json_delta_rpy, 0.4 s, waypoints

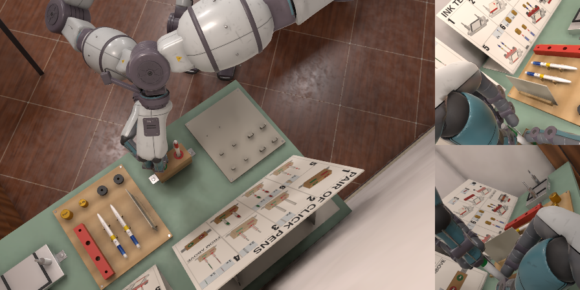R 880 23 874, 66 71 -25, 73 -68 0, 0, tips 22 44 153, 24 70 155, 9 55 79. L 883 32 941, -1 2 -100, -98 -22 0, 0, tips 21 -51 153, 34 -74 155, 9 -66 154. Base. Camera 1156 226 1838, -34 -5 -94, -17 99 0

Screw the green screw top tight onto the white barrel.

{"right": {"position": {"x": -0.4, "y": 1.1, "z": 0.0}, "rotation": {"roll": 0.0, "pitch": -0.1, "yaw": 0.0}, "thumb": {"thumb_x": 0.3, "thumb_y": 5.0, "thumb_z": -1.2}, "index": {"index_x": 1.1, "index_y": -7.8, "index_z": -1.9}, "middle": {"middle_x": 0.0, "middle_y": 0.0, "middle_z": -0.1}}, "left": {"position": {"x": 0.0, "y": 3.2, "z": -0.6}, "rotation": {"roll": -1.4, "pitch": 0.0, "yaw": -37.5}, "thumb": {"thumb_x": 1.3, "thumb_y": -8.0, "thumb_z": -2.4}, "index": {"index_x": -1.1, "index_y": 5.4, "index_z": -1.7}, "middle": {"middle_x": -0.1, "middle_y": 1.6, "middle_z": -0.7}}, "base": {"forward": -0.1, "left": 0.1, "turn_left": 0.0}}
